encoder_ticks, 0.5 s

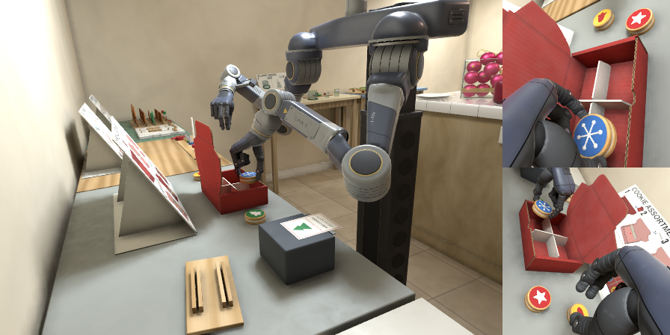R joints 93 46 -50 108 97 -106 -49, 342 -338 179, 12 18 -98, 55 81 22, 24, tips 15 27 124, 23 66 126, 6 66 126, -10 41 66, -21 39 59. L joints 29 50 -81 115 39 -79 19, 389 -24 87, 4 4 -100, -60 80 1, 32, tips 15 -15 124, 15 -78 125, 6 -45 63, -10 -43 56, -22 -42 51. Torso joints 567. Base. Camera 715 831 397, -35 -89 -30, -92 38 -6
3110,2574,1480,3272,3148,846,1485,24,15,27,124,23,66,126,6,66,126,-10,41,66,-21,39,59,2377,2613,1130,3353,2494,1147,2264,32,15,-15,124,15,-78,125,6,-45,63,-10,-43,56,-22,-42,51,567,0,0,2048

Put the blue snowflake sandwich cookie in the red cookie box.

3110,2573,1480,3272,3148,846,1485,24,15,27,124,23,66,126,6,66,126,-10,40,65,-21,40,59,2358,2609,1128,3341,2479,1160,2268,16,15,-28,123,16,-65,123,6,-45,62,-10,-43,55,-21,-41,51,567,0,0,2048
